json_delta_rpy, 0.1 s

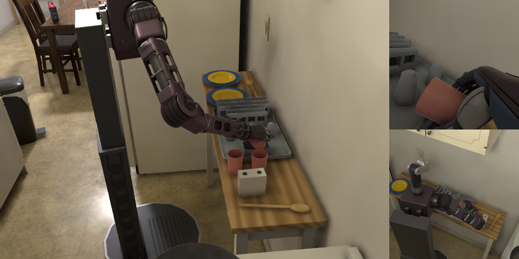R 443 -240 71, 23 41 -88, 96 3 26, 64, tips 13 1 104, 18 78 105, 3 78 105, -11 78 102, -23 78 91. Base. Camera -75 -1303 871, 21 82 -54, 96 -27 -4

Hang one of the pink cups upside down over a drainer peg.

{"arm": {"position": {"x": 0.3, "y": -0.9, "z": -0.1}, "rotation": {"roll": 3.3, "pitch": 0.0, "yaw": 1.0}}}
